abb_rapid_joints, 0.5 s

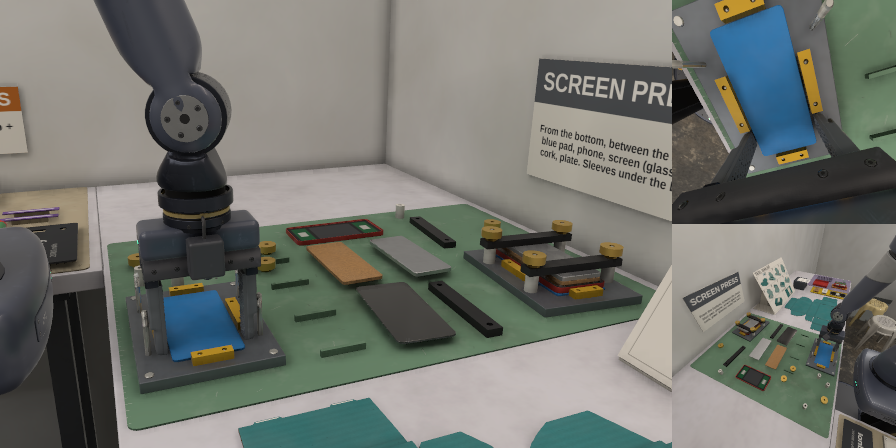R joints 17 35 124 0 21 -106, 324 -80 24, 0 0 -100, 100 -1 0, 77. Torso joints 523. Base. Camera 236 -635 320, 37 88 -31, 92 -38 1
MoveAbsJ [16.9,34.9,124.3,0.0,20.7,-106.3], vmax, fine, tool0;
g_MoveTo 76.8;
Set_torso [523.3];
Set_base [0.0,0.0,0.0];

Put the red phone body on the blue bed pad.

MoveAbsJ [15.3,22.0,123.0,-0.1,34.8,-102.9], vmax, fine, tool0;
g_MoveTo 76.9;
Set_base [-0.1,-0.2,0.0];
